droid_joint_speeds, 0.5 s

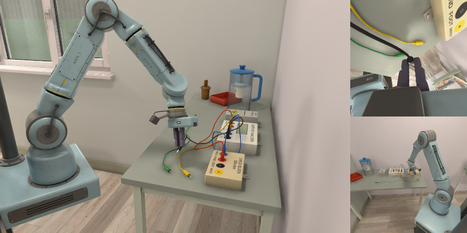R joints 4 27 -20 119 -34 44 -31, 437 -212 870, -14 -35 -93, 29 -91 30, 11. Torso joints 426. Base. Camera -16 -880 1268, 51 78 -35, 84 -55 0

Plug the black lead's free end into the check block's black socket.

[0.28, -0.15, 0.09, 0.12, 0.42, -0.65, 0.20, 1.00, 0.000, 0.000, 0.000, 0.000]
